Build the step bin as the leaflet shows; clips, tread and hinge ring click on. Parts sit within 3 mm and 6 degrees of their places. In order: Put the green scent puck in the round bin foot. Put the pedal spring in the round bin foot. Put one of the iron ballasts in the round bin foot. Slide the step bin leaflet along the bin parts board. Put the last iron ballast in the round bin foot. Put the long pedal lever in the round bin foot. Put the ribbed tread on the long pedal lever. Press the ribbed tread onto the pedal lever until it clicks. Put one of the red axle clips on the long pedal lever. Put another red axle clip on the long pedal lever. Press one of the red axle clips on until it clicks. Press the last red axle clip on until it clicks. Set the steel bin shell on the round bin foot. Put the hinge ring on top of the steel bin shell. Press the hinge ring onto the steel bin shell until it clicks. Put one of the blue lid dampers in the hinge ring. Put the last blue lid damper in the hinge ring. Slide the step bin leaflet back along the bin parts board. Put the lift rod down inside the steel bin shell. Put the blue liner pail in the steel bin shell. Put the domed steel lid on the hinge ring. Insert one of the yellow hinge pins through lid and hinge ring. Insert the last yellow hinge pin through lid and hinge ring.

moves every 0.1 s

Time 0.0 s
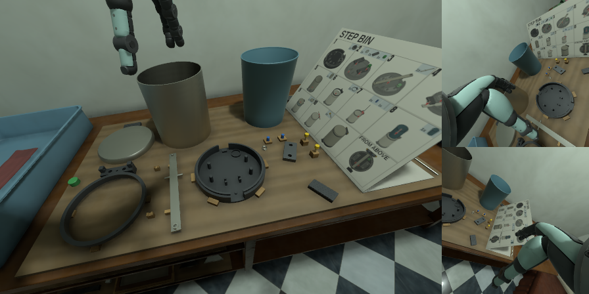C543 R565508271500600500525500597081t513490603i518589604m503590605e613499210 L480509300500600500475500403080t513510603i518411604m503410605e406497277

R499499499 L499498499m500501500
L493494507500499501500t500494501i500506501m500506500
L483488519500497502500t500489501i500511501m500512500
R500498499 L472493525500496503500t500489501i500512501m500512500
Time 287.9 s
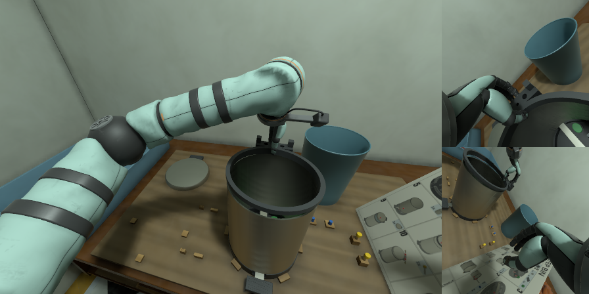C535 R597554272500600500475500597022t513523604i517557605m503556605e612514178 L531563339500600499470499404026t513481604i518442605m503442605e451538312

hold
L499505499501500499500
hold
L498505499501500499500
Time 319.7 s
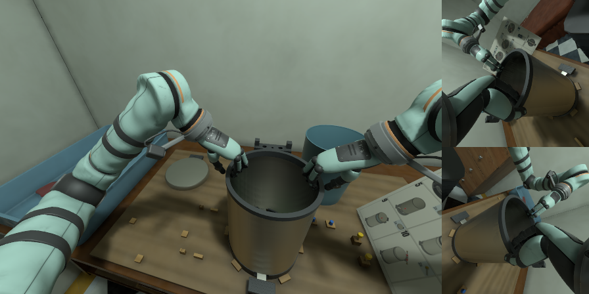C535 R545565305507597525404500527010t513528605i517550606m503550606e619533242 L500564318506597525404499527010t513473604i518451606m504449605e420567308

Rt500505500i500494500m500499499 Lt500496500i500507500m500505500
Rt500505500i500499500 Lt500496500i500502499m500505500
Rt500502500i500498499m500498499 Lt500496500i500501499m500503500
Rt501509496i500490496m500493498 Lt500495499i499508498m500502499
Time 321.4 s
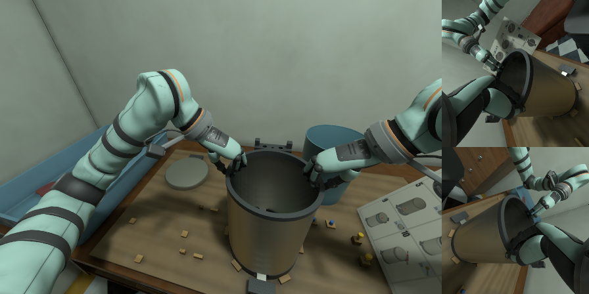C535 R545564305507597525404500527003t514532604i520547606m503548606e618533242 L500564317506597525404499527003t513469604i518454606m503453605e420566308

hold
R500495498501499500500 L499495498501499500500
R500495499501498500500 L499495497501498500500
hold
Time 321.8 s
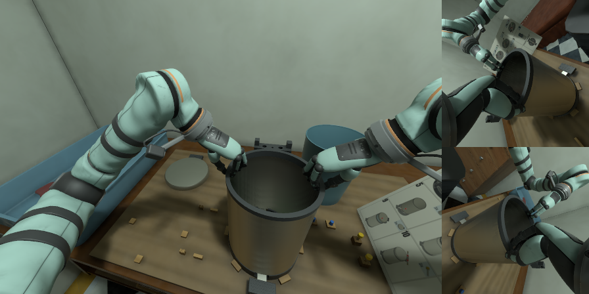C535 R545564305506596526403500525003t514532604i520547606m503548606e618533242 L500564317506597525403499526003t513469604i518454606m503453605e420566308

R500496499500499500500 L498496497500499500500
R500496499500498500500 L498496496500498500500t501476488m501508496
hold
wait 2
L499496499
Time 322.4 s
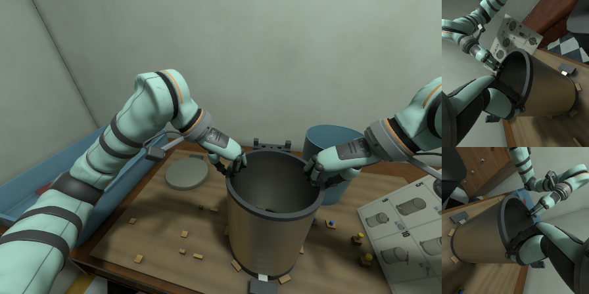C535 R545564306506597525403499524003t514532604i520547606m503548606e618533242 L500564317505597525403499524003t513469604i518453606m504453605e419565308

R499496496500502500500 L499496499500502499500
R499496495500503500500 L499496500500503500500
R499495495501503500500 L500496500501503500500
R499496496501503500500 L500495500501503500500
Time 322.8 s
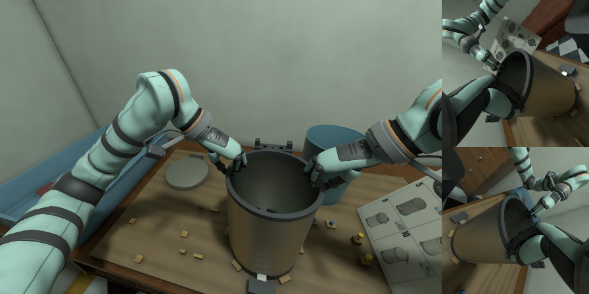C535 R545564305506596526404499527003t514532604i520547606m503548606e619533241 L500564317507597525404499527003t513469604i518454606m504453605e420566308

R499496496500503499500 L499495500500503500500
R499496495500502499500 L499496500500503500500
R499496496500502500500 L499496500
R499497497 L499497499
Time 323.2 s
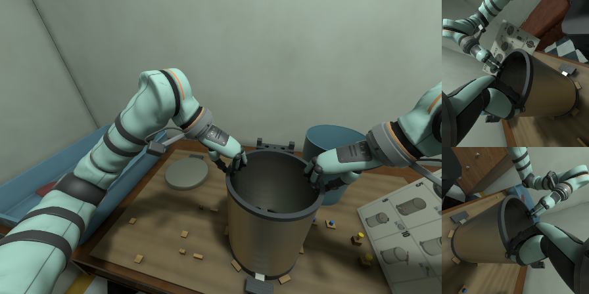C535 R545564304508596525405500531003t514532604i520547606m503548606e619532241 L500564318508597524405500531003t513469604i518453606m504453605e421566308

L499498498
R500498498 L499498498
R500499498 L499499498
R500499498
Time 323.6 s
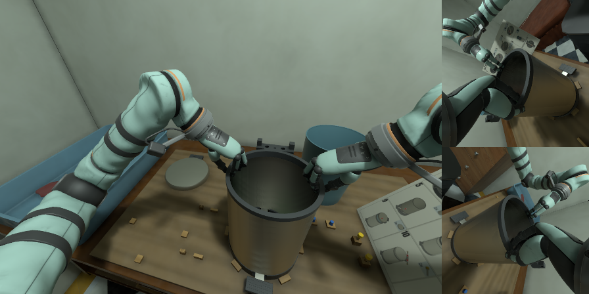C535 R545564304508596525405499531003t514532604i520547606m503548606e619532241 L500564318508597525405500531003t513469604i518454606m504453605e421567308

Rt501524488i496480490
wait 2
Rt501513495i498490496m500495497 Lt500488495i499511495m500504498
Rt501500500i501500500m500500501 Lt500501500i500501500m500501500
Rt500499500i501501500m500501500 Li500499500m500499500
Rt500499500i501501500m500502500 Lt500501500i500498500m500498500
Rt500498499i500502499m500502499 Lt500501500m500498500
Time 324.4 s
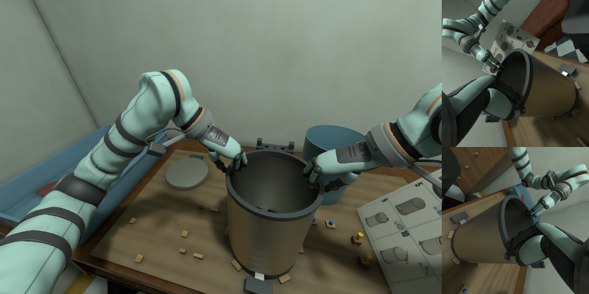C535 R545564304508596525405499531007t514530604i520549606m503550606e619532241 L500564319508597525405499531007t512471604i518452607m503451605e421567308

Rt500497500i500502500m500503500 L500499499t500502500i500498500m500497500
Rt500491500i500509499m500508499 Lt500509500i500489499m500492500
Ri499508500
Rt499494500 Lt500506500i500493499
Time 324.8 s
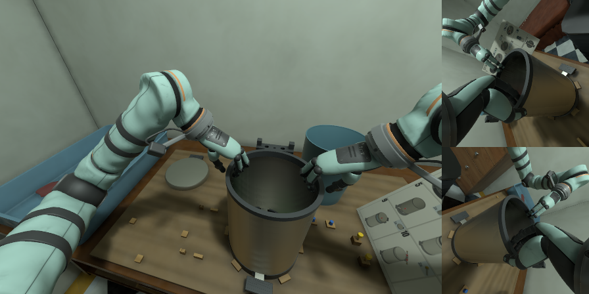C535 R545565304508596525405500531020t514524604i520556605m503556605e619532241 L500564319507597525405499531020t512477604i518444606m503445605e421567308

Ri498502500m500502500
hold
Li500501500
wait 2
R500490499 L499486499e505493502
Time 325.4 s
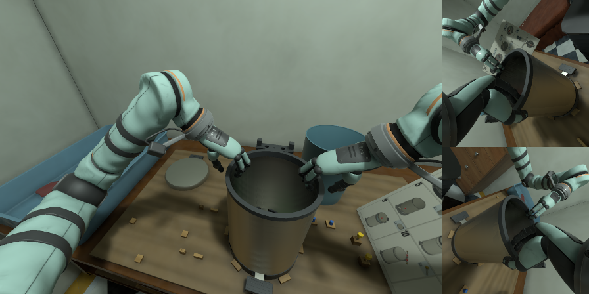C535 R545564304508597525405500531024t513521604i518558605m503558605e619532241 L500564319507597524405499531024t512479604i518443606m503443605e421567308

R500482499 L499474499
R500481498 L499471496499495500500
R499485498 L497473494498490499500
R499490499 L487479491497486499500
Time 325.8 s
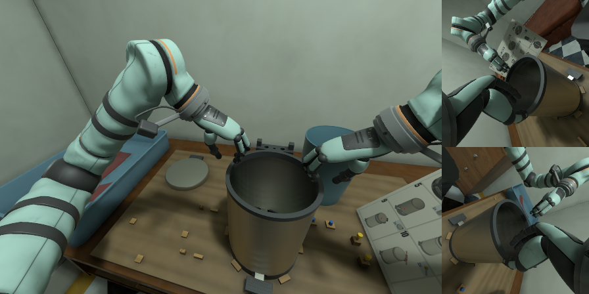C535 R545558304508596525405500531024t513521604i518558605m503558605e618530241 L499553317505597523402500521024t512479604i518443606m503443605e421557310

L475487489496484499500
R499498499 L466489490496483498500e465491486
L461489492496482498500e462491482
L459489493495482499500e461488478
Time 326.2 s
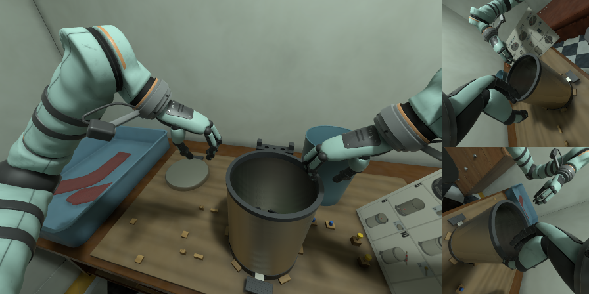C535 R545557304508596525405500531024t513521604i518558605m503558605e618529241 L486549314503598519400503497024t512479604i518443606m503443605e406552304

L458488494495483500500e461486474
L458487495495483500500e461486470
L458488494495482499500e465486467
L458488495496482499500
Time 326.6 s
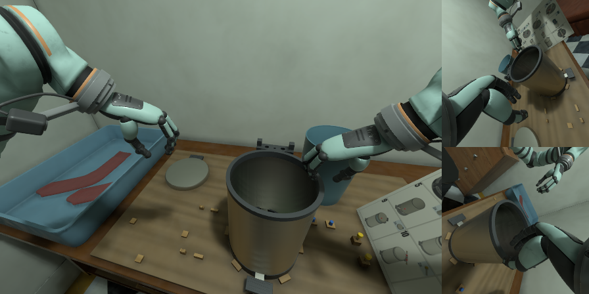C535 R545557304508596525405500531024t513521604i518558605m503558605e618529241 L465543311500599511406504467024t512479604i518443606m503443605e388545290

L457488496496482499500
L458488497495482499500e474487460
L460488499495483500500e482490467
L464489502496484500500e489496478
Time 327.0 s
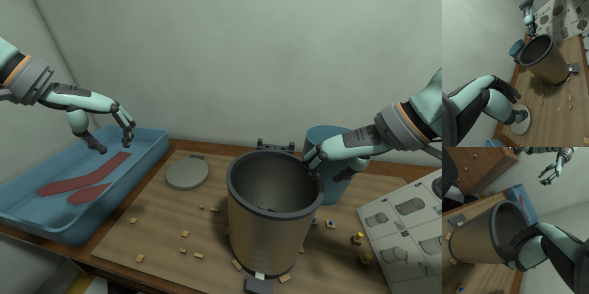C535 R545557305508596525405500531024t513521604i518558605m503558605e618529242 L447538311500600504418502443024t512479604i518443606m503443605e376540273

L468490506497485500500
L476492508497488500500
L484495507498491500500
L491497503499495501500
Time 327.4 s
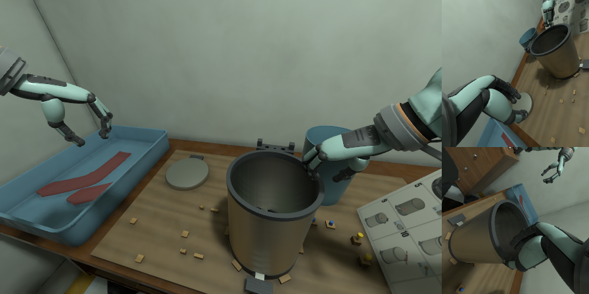C535 R545557305508596525405500531024t513521604i518558605m503558605e618529242 L439536314500600501428501431024t512479604i518443606m503443605e374540269

hold
hold
hold
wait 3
R501499499 L501498498
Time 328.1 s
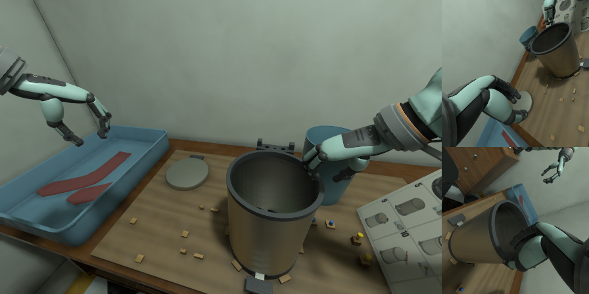C535 R545557305508596525405500531024t513521604i518558605m503558605e618529242 L438536314499600500429500430024t512479604i518443606m503443605e374540268

hold
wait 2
Rt500499500i500501500 L500499499
Rt500492502i501509502m500505501
Rt499481502i501519502m501515502
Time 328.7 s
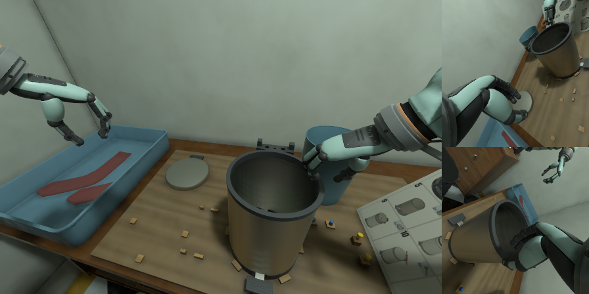C535 R545558305508596525405500531032t513517605i518563607m503560606e618530242 L438536314499600500429500430024t512479604i518443606m503443605e374539268

Rt500473500i502527499m502525501
Rt500476497i502521497m502526499
Ri501514497m501518498
Rt500493498
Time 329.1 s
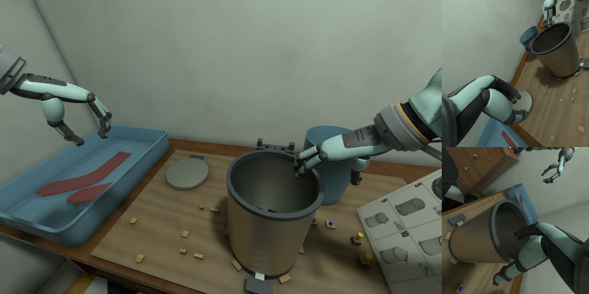C535 R545557305508596525405500531081t513492604i520588605m505587606e618530242 L438536314499600500429500430024t512479604i518443606m503443605e374539268

Rt500497499
hold
R501498498t500503501i500499501m500499500
R506490498500501500500t500511501i500493501m500493500
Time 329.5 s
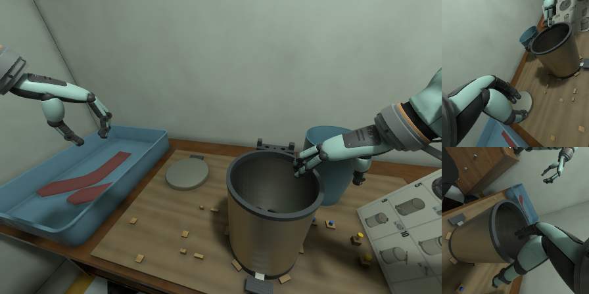C535 R546557305508596525405500531081t513491604i520588605m505588605e618529241 L438536314499600500429500430024t512479604i518443606m503443605e374539268

R514479499499503501500t500516501i500489501m500488500
R526477500498505502500i500487500m500488500
R539482501497506502500t500510500i500488500m500488500
R545486502497506501500t500511500i500488500m500488500
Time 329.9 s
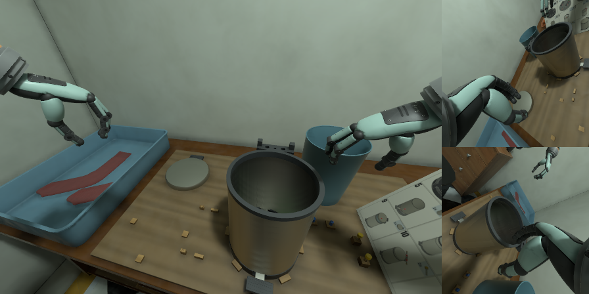C535 R559549305507598521408498538054t513507605i520573605m505574605e621528236 L438536314500600500429500430024t512479604i518443606m503443605e374539268

R545487504497506501500t500513500i500487500m500488500
R543487508497506501500t500512500i500488500m500488500
R541487513497506501500t500501500i500499500m500499500
R527490521497506501500t501508499i500496500m500496499
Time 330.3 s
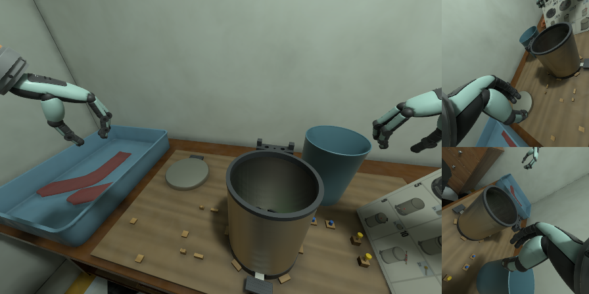C535 R577544310506599516412498547034t513517605i520563605m505564605e622528232 L438536314499600500429500430024t512479604i518443606m503443605e374539269

R509494529497506501500t500501500i500497500m500497500
R497497529498505501500t500505499i500496499m500496499e486496527
R493498522499504500500t500499500i500499500m501500500
R494498512m500499500
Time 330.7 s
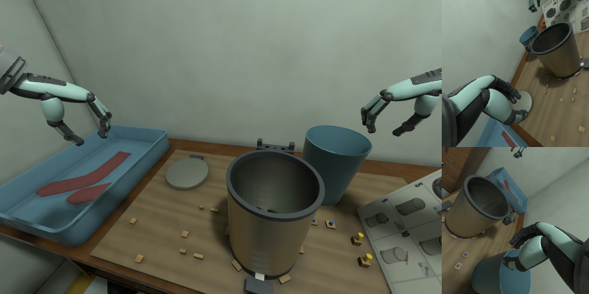C535 R577543321506599512415499552027t513521604i520560605m505561605e617526241 L438536314499600500429500430024t512479604i518443606m503443605e374539268

Rt501509498i500495499m500495499
Rt500501500i500498500m500497500
Rt500507499i500497500m500497500
Rt499496501i500501501m500500501
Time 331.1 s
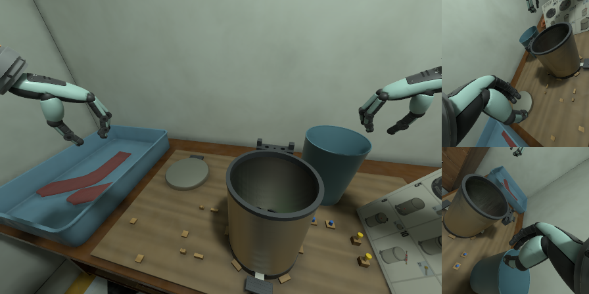C535 R577543321506599512415499553021t513524604i520557605m505557605e617526242 L438536314499600500429500430024t512479604i518443606m503443605e374539268

B496504500
B487513499
B477524499
B469533499
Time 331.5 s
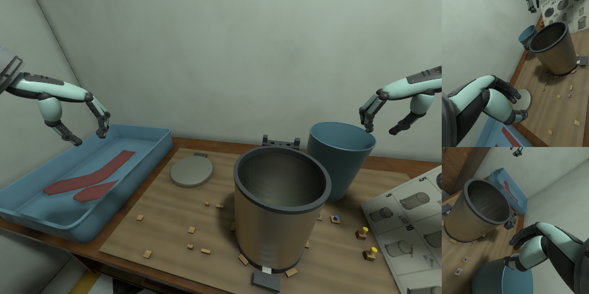C535 R576543321505599512415498552024t513521604i520558606m505558605e616526242 L437535314499600500429499430024t512479604i518443606m503443605e374539268

B464538499
B463538499
B468533499
R505502503500500501500 B476525499
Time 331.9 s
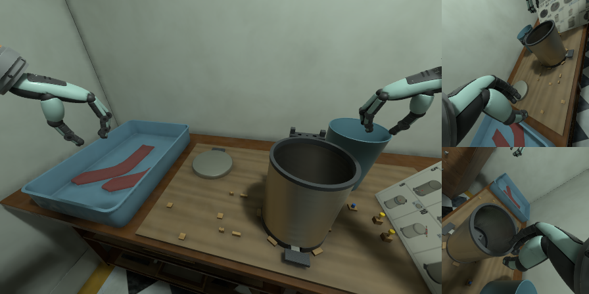C534 R577542322507599513415499553024t512521604i520558606m505558605e621527244 L438536315500600501429500430024t512479604i518443606m503443605e378539271

B486514499
hold
L506498501
hold
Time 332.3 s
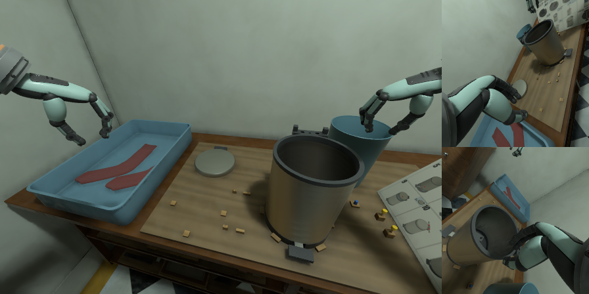C535 R577543322505599512415498553024t512521604i520558606m505558605e616527242 L438536315499600500429499430024t512479604i518443606m503443605e374538268

hold
hold
hold
hold
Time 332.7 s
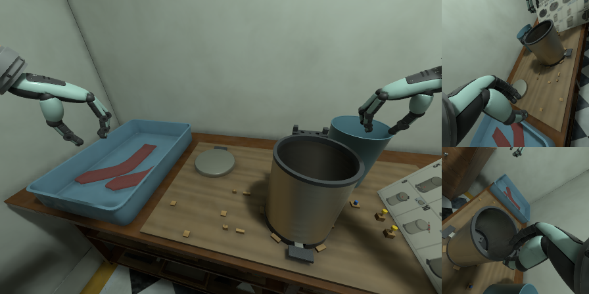C535 R576542322506599513415498552024t512521604i520558606m505558605e617526242 L438536314500600500429500430024t512479604i518443606m503443605e374539268

hold
hold
hold
R508514503499502500500
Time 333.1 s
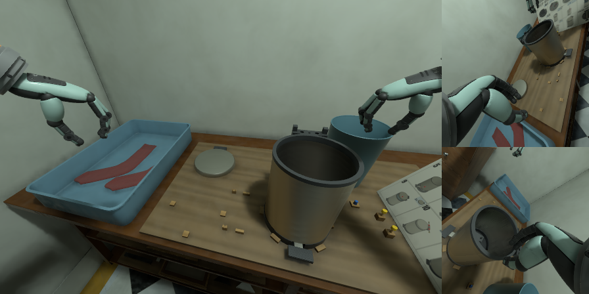C535 R576543322506599512415498552024t512521604i520558606m505558605e616526242 L438536314499600500429500430024t512479604i518443606m503443605e374539268

R517529508499503501500
R526534513498504501500
R533534517498504501500
R535533519498504501500
